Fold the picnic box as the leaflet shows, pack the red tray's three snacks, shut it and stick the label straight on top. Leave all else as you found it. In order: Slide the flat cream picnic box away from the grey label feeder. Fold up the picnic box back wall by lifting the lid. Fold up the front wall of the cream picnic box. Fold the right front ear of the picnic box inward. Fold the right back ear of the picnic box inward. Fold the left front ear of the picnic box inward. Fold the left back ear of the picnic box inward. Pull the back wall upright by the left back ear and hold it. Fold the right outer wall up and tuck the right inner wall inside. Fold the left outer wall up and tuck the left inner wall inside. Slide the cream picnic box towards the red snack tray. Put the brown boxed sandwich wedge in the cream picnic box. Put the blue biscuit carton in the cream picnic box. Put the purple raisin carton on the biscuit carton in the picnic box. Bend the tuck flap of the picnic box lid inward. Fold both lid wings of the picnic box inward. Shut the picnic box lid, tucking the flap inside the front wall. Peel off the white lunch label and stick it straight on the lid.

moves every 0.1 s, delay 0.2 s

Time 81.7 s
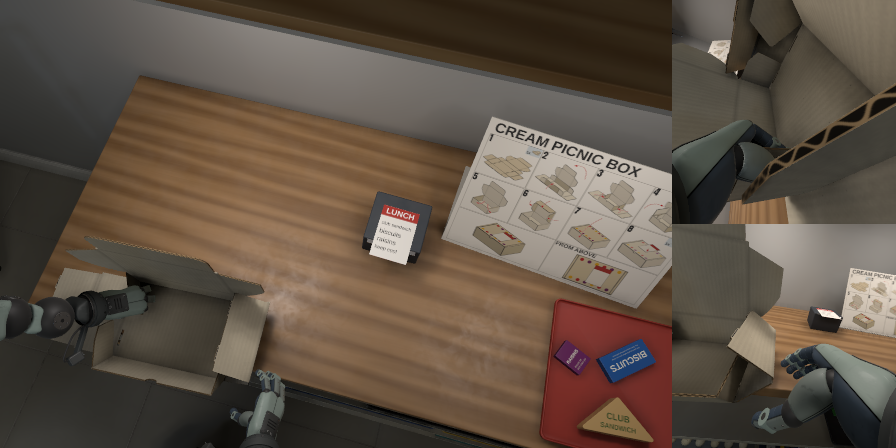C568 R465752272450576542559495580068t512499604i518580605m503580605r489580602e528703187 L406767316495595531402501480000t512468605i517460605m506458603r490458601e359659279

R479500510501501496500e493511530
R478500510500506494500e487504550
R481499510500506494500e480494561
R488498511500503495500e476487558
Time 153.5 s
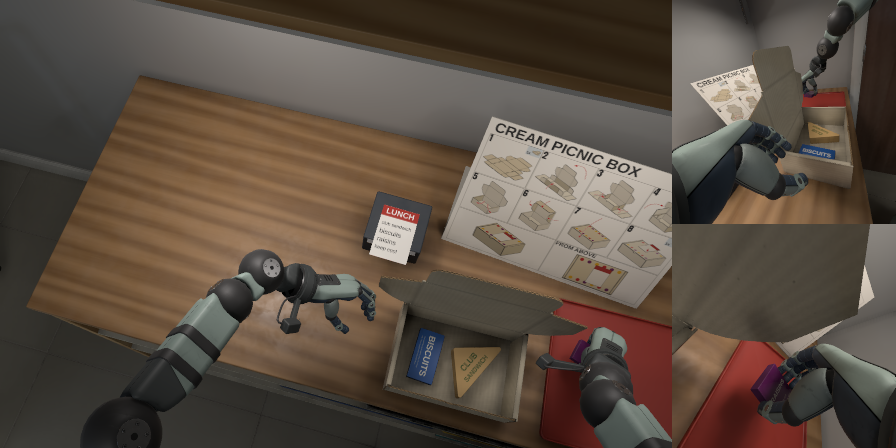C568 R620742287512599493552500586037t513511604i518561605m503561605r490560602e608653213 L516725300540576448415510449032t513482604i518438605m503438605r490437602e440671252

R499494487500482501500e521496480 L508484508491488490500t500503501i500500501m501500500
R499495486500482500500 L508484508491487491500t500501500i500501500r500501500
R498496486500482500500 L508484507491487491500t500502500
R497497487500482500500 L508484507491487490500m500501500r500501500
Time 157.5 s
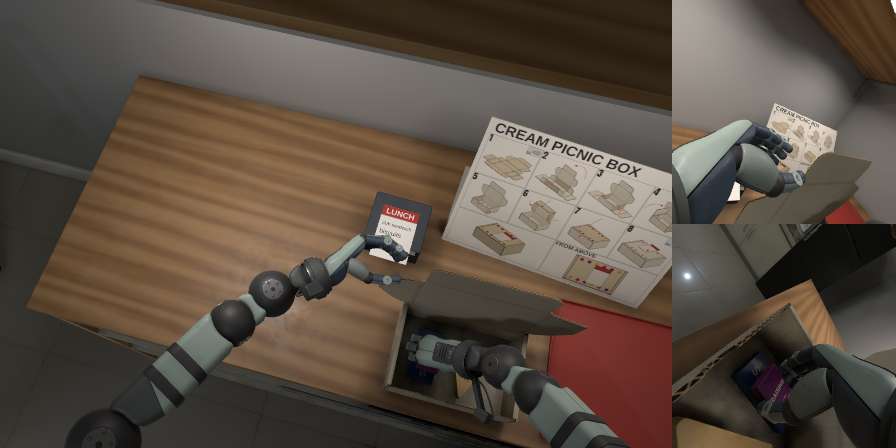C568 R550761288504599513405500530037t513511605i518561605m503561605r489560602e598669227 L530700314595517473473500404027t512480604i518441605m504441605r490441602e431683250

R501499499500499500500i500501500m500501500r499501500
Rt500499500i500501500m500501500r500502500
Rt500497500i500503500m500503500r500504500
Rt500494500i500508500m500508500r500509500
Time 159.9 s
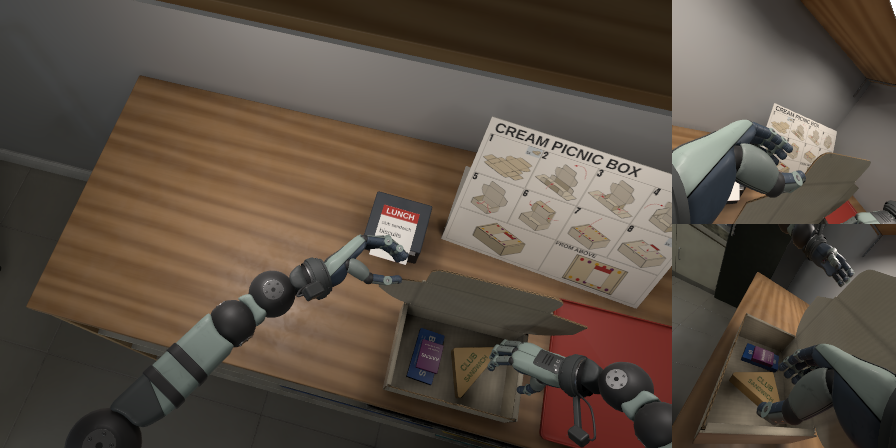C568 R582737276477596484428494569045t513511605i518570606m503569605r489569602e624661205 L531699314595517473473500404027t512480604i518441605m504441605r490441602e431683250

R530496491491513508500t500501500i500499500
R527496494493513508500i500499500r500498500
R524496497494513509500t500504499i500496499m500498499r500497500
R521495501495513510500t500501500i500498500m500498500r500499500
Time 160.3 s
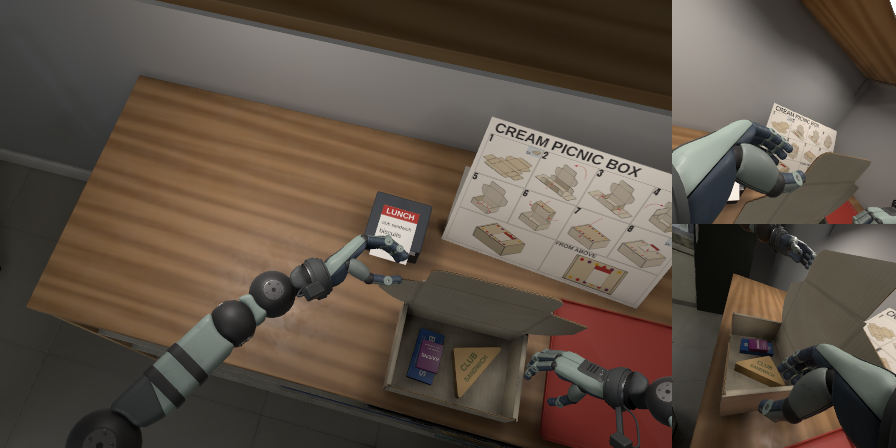C568 R595735272462590478443496582041t513513605i518567606m503567605r489568602e632664198 L531699314595517473473500404027t512480604i518441605m504441605r490441602e431683250

R518494504496513510500t500502500m500499500r500498500
R516494505497513510500t500506499i500497500m500498500
R515495506498513510500t500501500i500498500m500498500r500498500
R513495508498513511500t500503500i500497500
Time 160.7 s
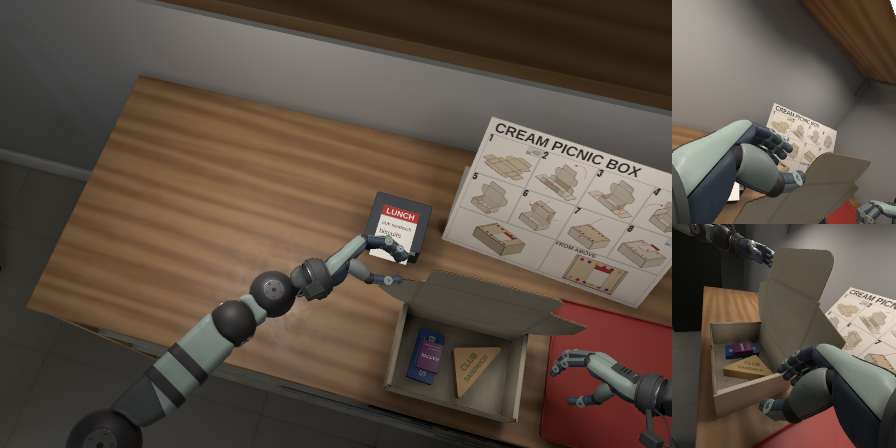C568 R604733273445581481462495592038t513515605i518565605m503565605r489565602e637670192 L531699314595517473473500404027t512480604i518441605m504441605r490441602e431683250

R512494509499513511500t500499500i500499500
R511494509499514510500t500501500i500499500r500498500
R510494509499514510500t500499500i500499500m500498500
R510494510499514511500t500502500i500498500m500499500
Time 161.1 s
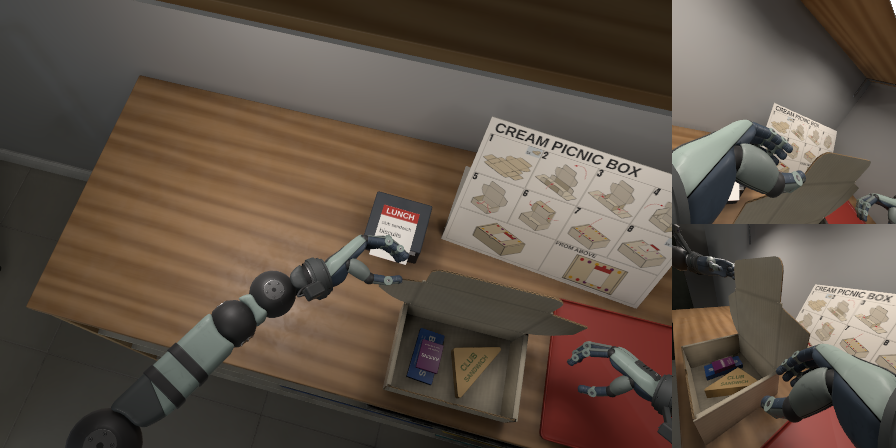C568 R609730278429570492482493598033t513518604i518562605m503563605r489564602e641676189 L531699314595517473473500404027t512480604i518441605m504441605r490441602e431683250

R510494510499513511500t500507499i500496499m500498499r500498500
R509494510499513511500t500499500i500499500m500500501
R509494510499513511500t500503500i500498500m500498500r500498500
R509494509500513511500t500498501i500500501m500500501
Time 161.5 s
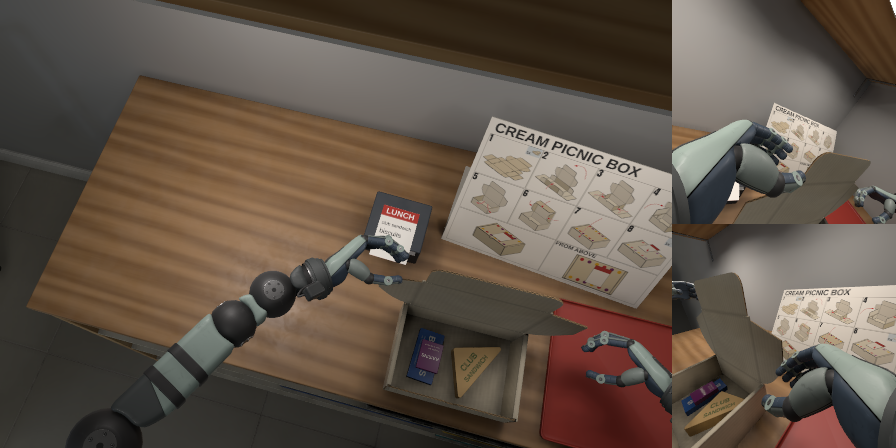C568 R614727283418557507504494600027t513521604i518560605m503562605r489562602e643681186 L531699314595517473473500404027t512480604i518441605m504441605r490441602e431683250

R509494509500514510500t500499500m500499500r500498500
R509494509499514510500t500504499i500497499m500498499r500499500
R508495509499512510500t499500500i500499500m500497500
R504496505500507506500t500499500m500498500
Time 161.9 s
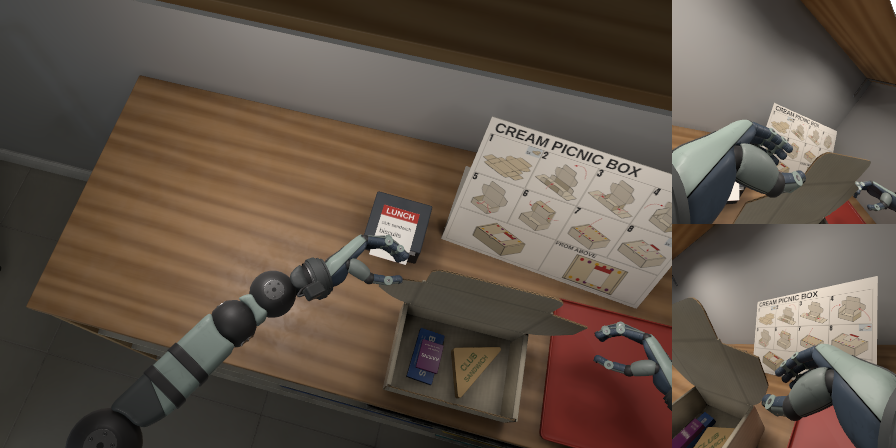C568 R618725288413544524525497597028t513520604i518559606m503561606r489560602e644685184 L531699314595517473473500404027t512480604i518441605m504441605r490441602e431683250

R501498501500503502500
Rt500499500
R499499499
hold
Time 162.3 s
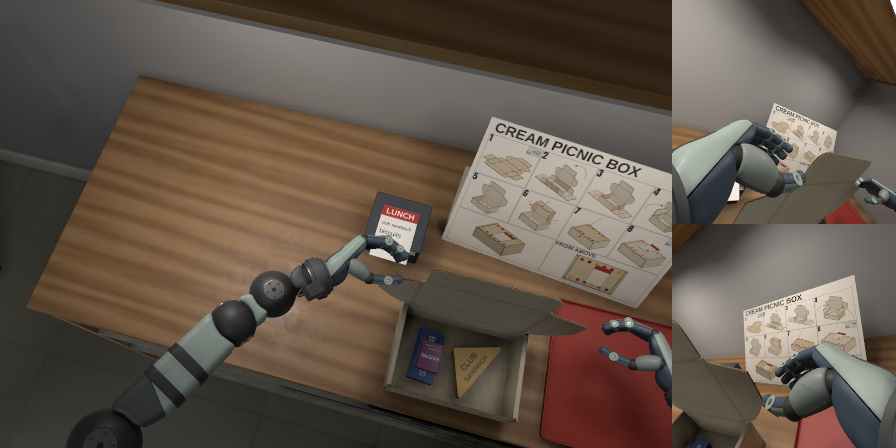C568 R620723291413537532534500594026t513520604i518559606m503559605r489559602e645687183 L531699314595517473473500404027t512480604i518441605m504441605r490441602e431683250

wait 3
R498499499
hold
R498499499
hold
hold
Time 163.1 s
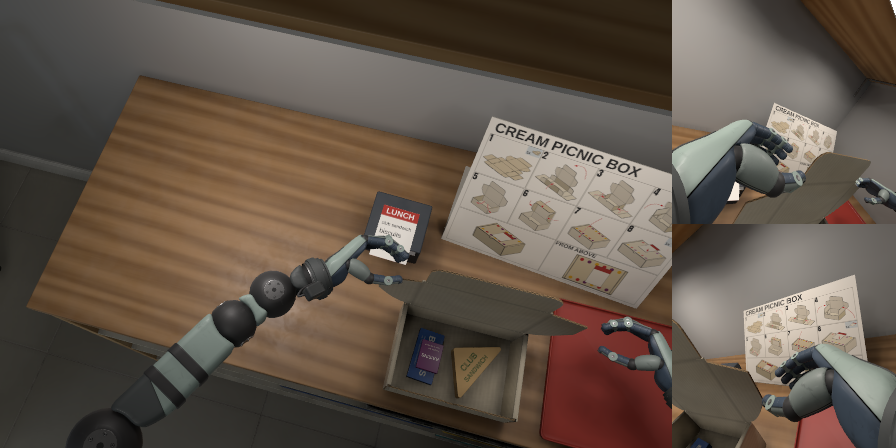C568 R619723291413537531534500594026t513520604i518559606m503559605r489559602e645687183 L531699314595517473473500404027t512480604i518441605m504441605r490441602e431683250

hold
R487499503i500498500r500498500 L509499497t501499500i500501500r500501500
R474499507t500505499i500495499m500498499r500496500 L519499495t501493499i500504499m500502500r500503500
R469499509t500501500i500497500m500498500r500499500 L523499494t500498500i500502500m500503500
R471499509t500501500i500499500m500499500r500498500 L523499494t500495499i500503499m500502499r500503500
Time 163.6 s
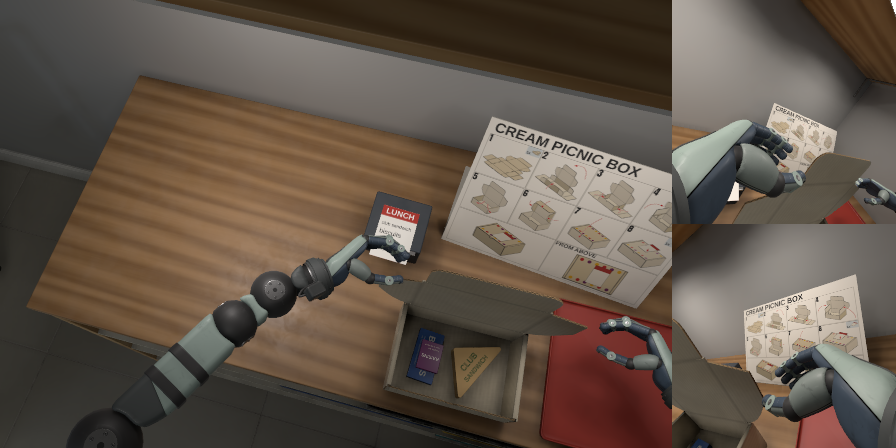C568 R617723292413537531534500594026t513520604i518558606m503559605r489559602e644687184 L532699314595517473473500404026t512480604i518441605m504441605r490441602e431683250

R483499505t501507499i500496499m500498500e497503508 L522499494499500500500t500501500i500500501m500501500r500501500
Rt500499501i500500499m500499500 L521499494t500499500i500501500r500501500
R500499498t500501500i500499500 L513499496t501492498i500505499m500503500
Rt500507498i500496499m500497499 Lt500502501i500501500m500501500
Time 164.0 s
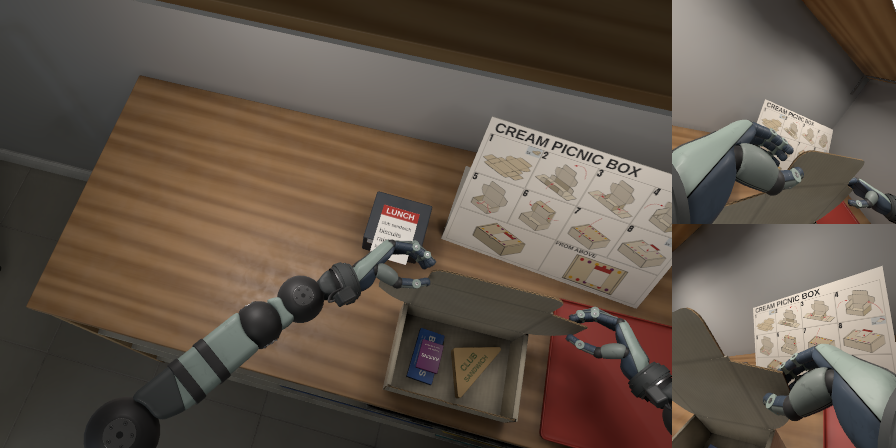C568 R606723296413537531534500594021t513522604i518555605m503557605r489556602e643686188 L543699312595517473473499404019t513476604i517444605m504443605r490444602e437682253

Rt499500500i500501501m500499500 Lt500499500i500502500
Rt500504500i500499500m500499500r500497500 Lt500494498i500505499m500502499r500506500
Rt500497502i500501501r500499500 Lt500499500i500502500m500502500r500502500
Rt500502500i500496500m500496500r500496500 Lt500499501i500503500m500504500r500504500
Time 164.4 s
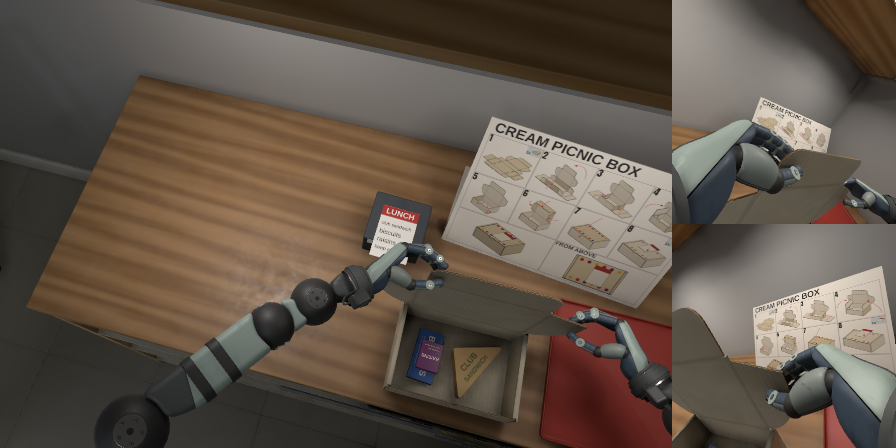C568 R606723296413537531534500594014t513527603i518553605m503555605r489556602e643687188 L546699311595517473473499404016t513474604i517446605m504444605r490444602e439682254

Rt500503500i500496500r500495500 Li500502501r500504500
Rt500505500i500495500m500496500 Lt500499501i500503500m499504500
Ri500495500m500496500r500495500 Lt500497500i500504500m499504500r500504500
Rt500504500i500495500m500496500r500495500 Lt500496500i500505500m500504500r500505500
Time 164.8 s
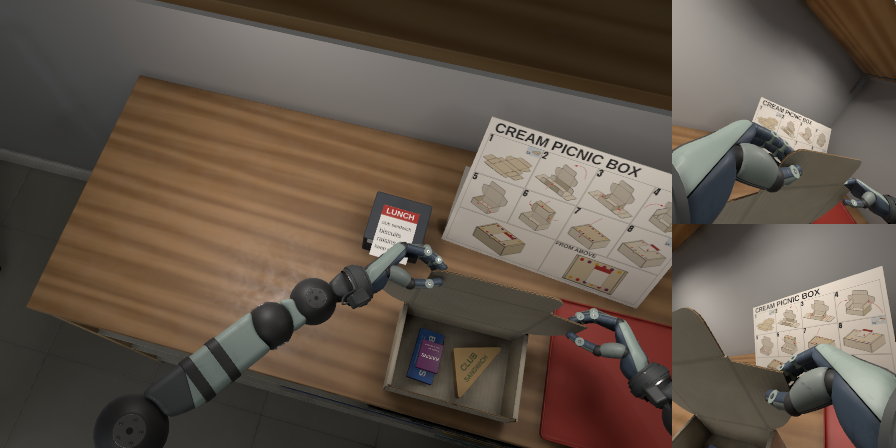C568 R606723296413537531534500594012t513527604i518550605m503552605r489552602e643687188 L546699311595517473473499404011t513472604i517450605m504448605r490449602e439682254

Rt500504500i500495500m500496500r500495500 Lt500496500m500504500
Rt500504500i500495500m500495500r500495500 Lt500496500i500505500m500504500r500505500
Rt500499500i500497500r500498500 Lt500496500m500504500
Ri500499499m500495500r501500500 Lt500501500i500501500m500504501r499500500
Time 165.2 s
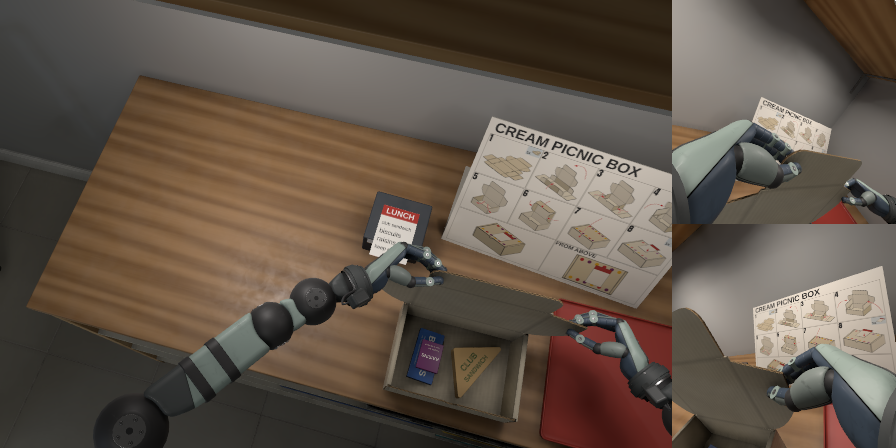C568 R606723296413537531534500594002t513531605i518545606m503548605r489546602e643687188 L546699311595517473473499404003t513469604i518454605m503452605r490454602e439682254

Rt501508497i500495498m500499499r501498499 Lt500494498i500504499m501500500r500501499
Rt502518494i499492497m500498498r501497499 Lt501485494i499508496m500502498r500502499
Rt503526489i499489495m500497497 Lt502477490i499512495m500503497r501503499
Lt503477490i499513494m500505497
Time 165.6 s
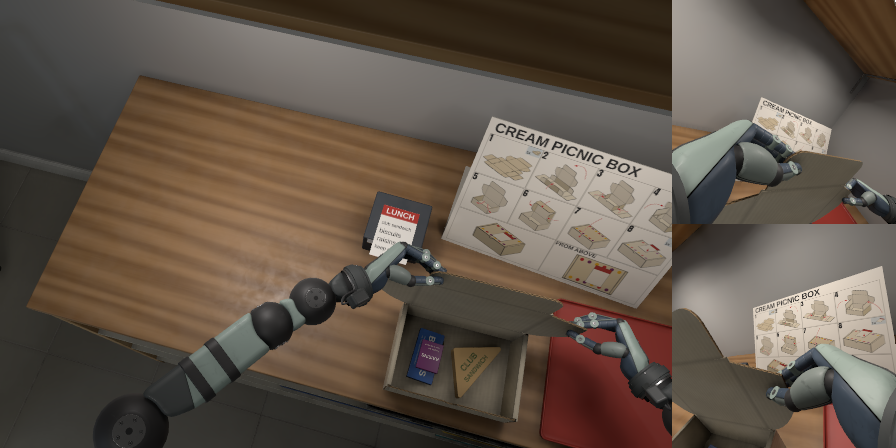C568 R606723296413537532534500594000t513530605i518542605m503544605r490545602e643687188 L546699311595517473473499404001t513469605i518456606m503456606r489456602e439682254

Ri498488494r500497499 Lr501504498
Rr500497498
Rr500496498
Lr500502499
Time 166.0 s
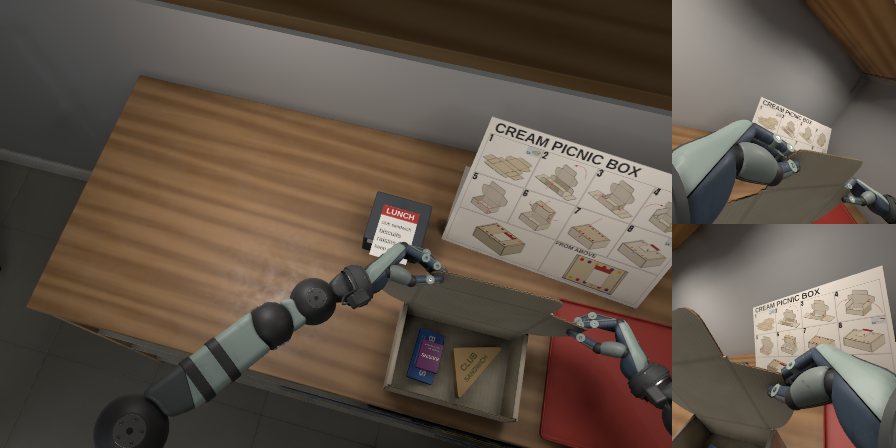C568 R606723296413537531534500594000t513533604i521542606m503544604r490544602e643687188 L546700311595517473473498404000t514467604i522457605m503456604r490456602e439682254

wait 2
L499498499i494513494
Ri494487494
L498499499
Li501513494r501504498
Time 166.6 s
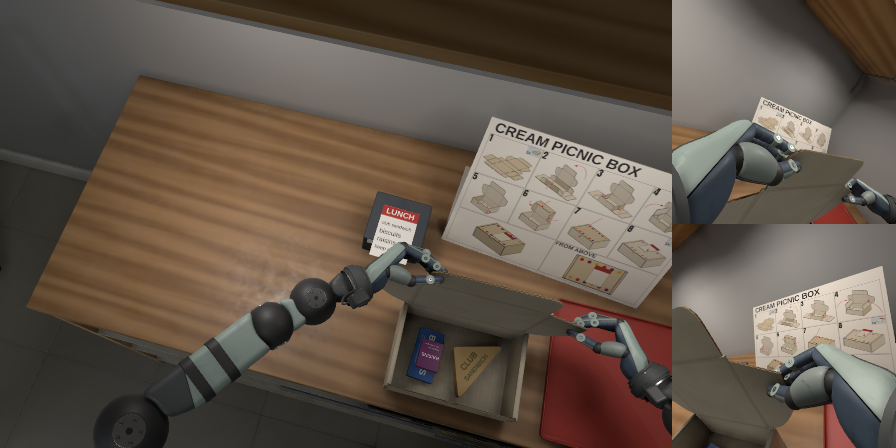C568 R606723296413537531534500594000t514532605i523541605m503544604r489544602e643687188 L546699311595517473473498404000t514467604i521457605m503456604r490456602e439682254

hold
Ri501487495r501495498
L498500497506501499500r500503499
L497500493516504497500
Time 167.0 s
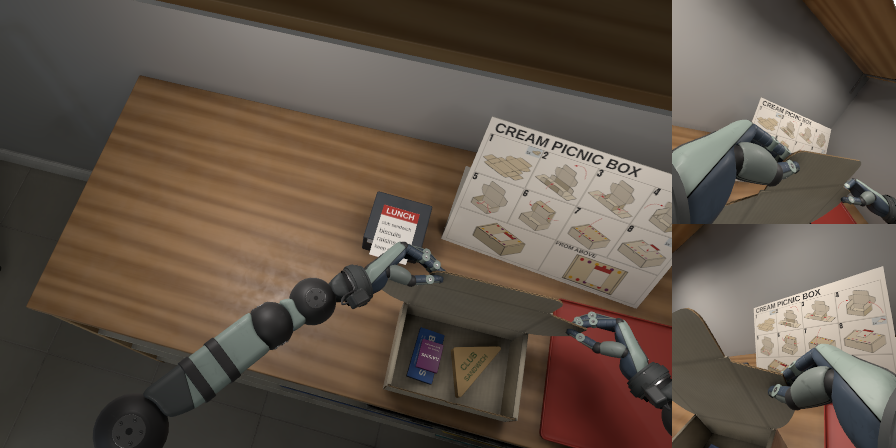C568 R606723296413537531534500594000t512533604i515543605m503544604r489544602e643687188 L546699311595517473473499404000t512467604i515457605m503456604r490456602e439682254

Rt502523490i497486494 L496501490523507495500
L496502488526508495500
L496502489526508495500i502516493
L496503489526508495500
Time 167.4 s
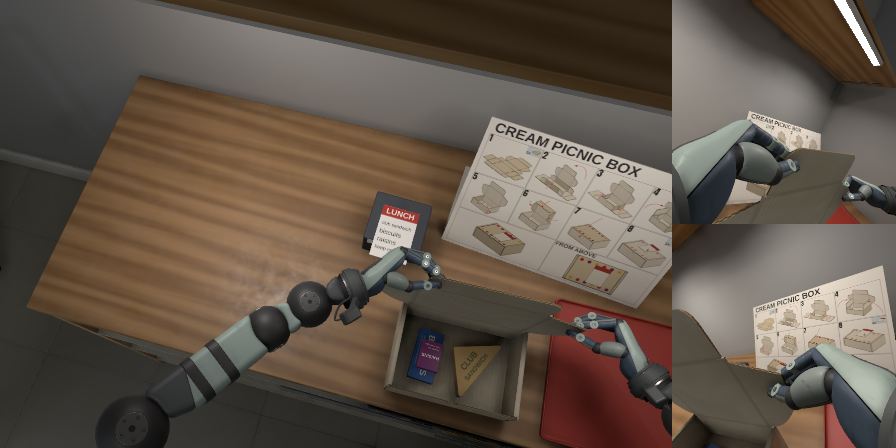C568 R606723295413537531534500594000t513532605i520541605m503544604r489544602e643687188 L545699308594519471467525409000t513466604i515455606m503456604r490458601e438685254

L497505489526507496500
Ri496489494m501498499r501493497 L497506489526507497500t500481491i501518492m500502499
L497507490526507497500e510516505
L497509490527506497500e510516505
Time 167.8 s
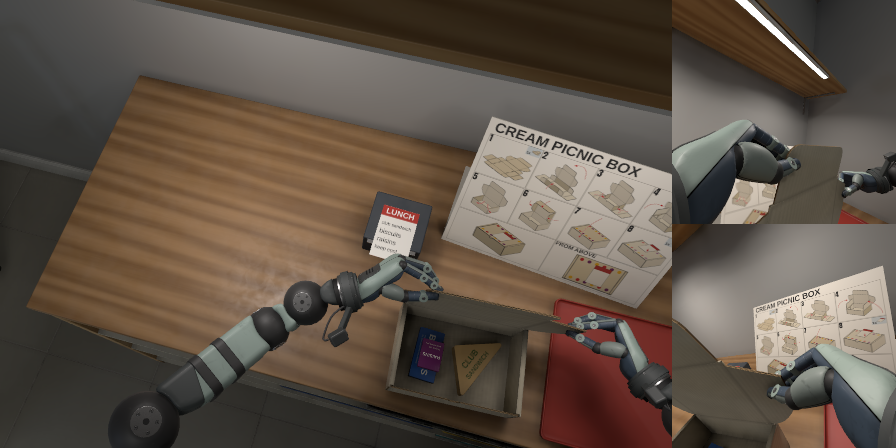C568 R606723295413537531534500594000t512531605i520540605m503544604r489545603e643687188 L544700304592524469461560430000t516465604i515454606m503458603r490459601e440691256

Rt504526489i497491496m500498500r502492496 L497509490527505497500t495482491i498517492m500501499e510513505
L497511491526505498500
L497513492527504498500t492483492
Rt505526488i502494497r501492496 L497515493527503498500
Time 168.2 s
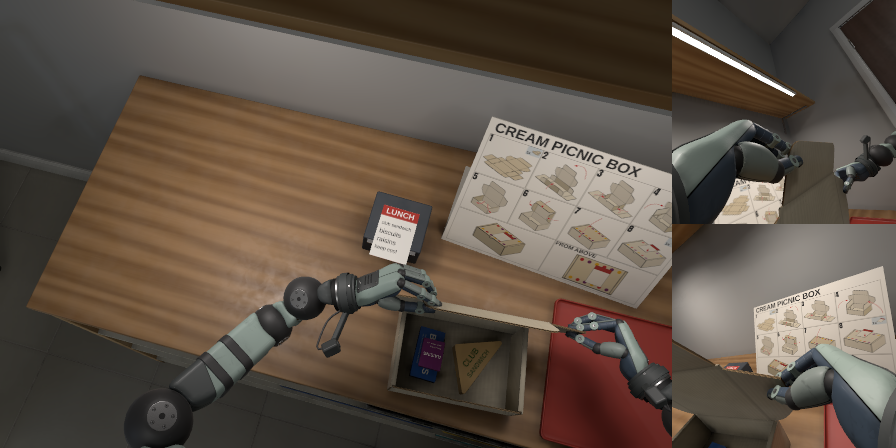C568 R606723295413537531534500594000t511531605i516540604m504544604r490546603e643687188 L543702300592530473461584463000t520464604i519452607m503459602r490459601e443695257

L497516494527502498500t491486493i497520492
L498515495527502497500
Ri500491496r500494497 L498514495527502497500t492484492i497521491m501504498
L498514496527501496500
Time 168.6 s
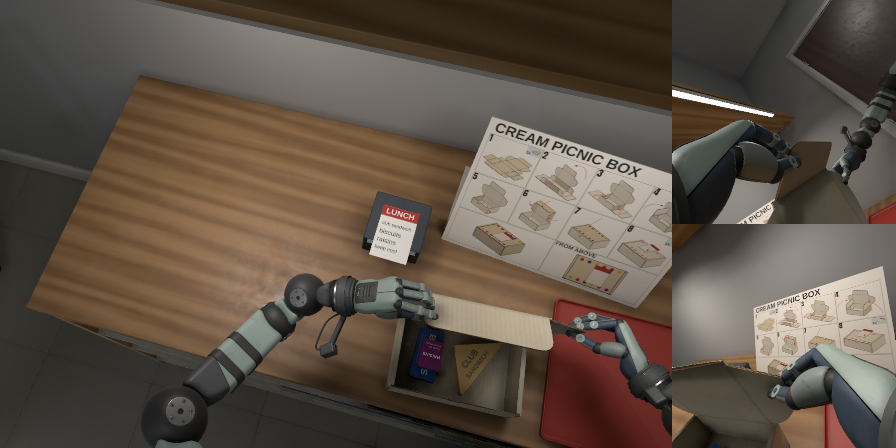C568 R606723295413537531534500594000t512532605i517541605m504544605r490545602e643687188 L542707297592534483465594501000t517464604i518452607m503457603r490459601e448699259

L498513497527500495500
Ri498489495r501493497 L498513499526500494500i498517493
L499515502526498493500e517525499
L500518506525495492500e515526498
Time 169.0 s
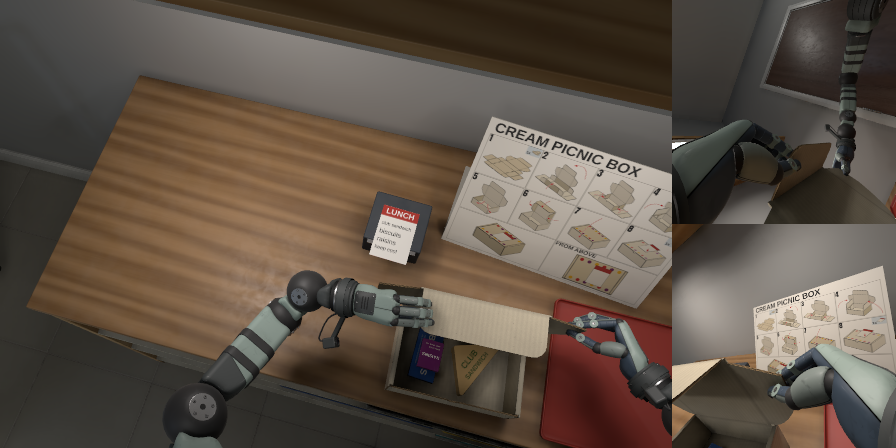C568 R606723296413537531534500594000t512532605i518542605m504544605r489545602e643687188 L542712297595531496473588538000t515466604i518454606m504457603r490459601e454704260

Rt505524489i502490495m500497498r502492496 L500511506513495495500t497489496i497508497m500502499e507516498
L499498501492497502500t500499500i498499500m500499500
L498490497479499506500i499498500r500499500
Rt503523489i500488495r501494497 L498488496475500507500t501499500i500498500
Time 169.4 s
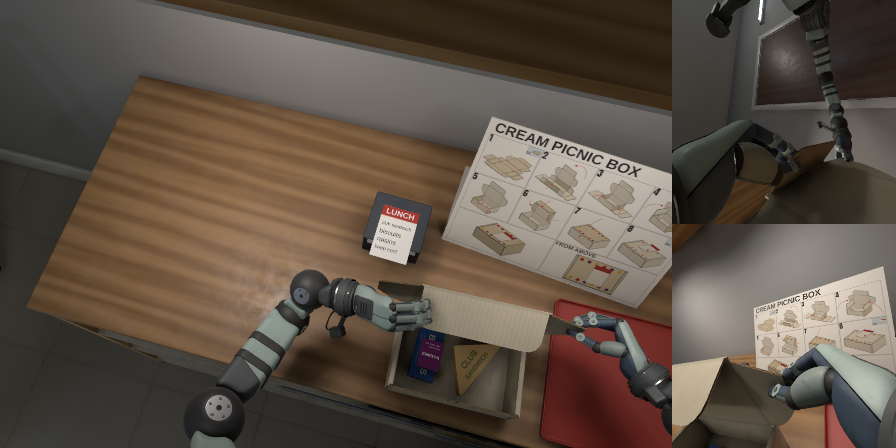C568 R606723296413537531534500594000t512533604i516543605m504544605r490544602e643687188 L543717299597522508478579557000t515468605i520456606m504457603r490459601e459713259

L499488497474501507500i499500500
L499488499475501507500i499500500r500499500
Ri494487494m500498499 L499488500477501506500t500502499i499498500m500498500r500497500
Ri493486493r500495497 L498489501478501505500t499507499i500492499m500493500r500491501
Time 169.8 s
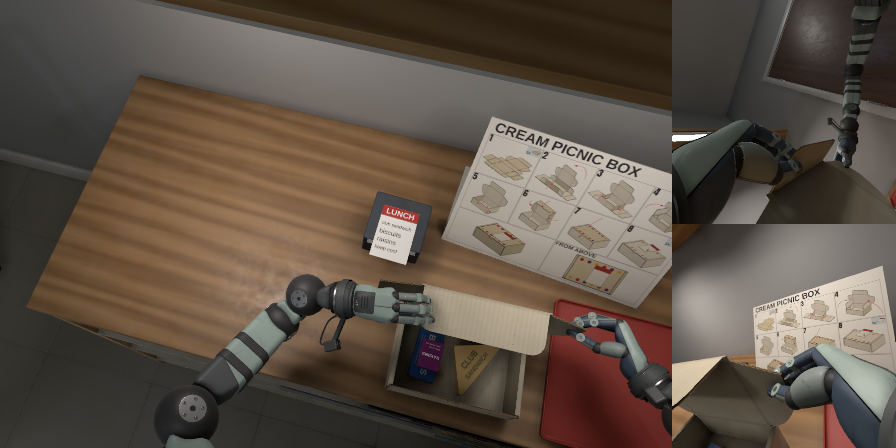C568 R606723296413537532534500594000t514532605i523542605m504544604r490544602e643687188 L542712298594534495468592520002t515468605i519452607m504456604r490458601e449703259

L493490503478500505500t499503499i499496499m500496500r500496500
L484491505478497506500t499504500i499494498m500494500r500493501
Rt504523489i497487494 L477494506477495506500m500497501
L474497507476493506500t499505500i499496499m500494501r500493501
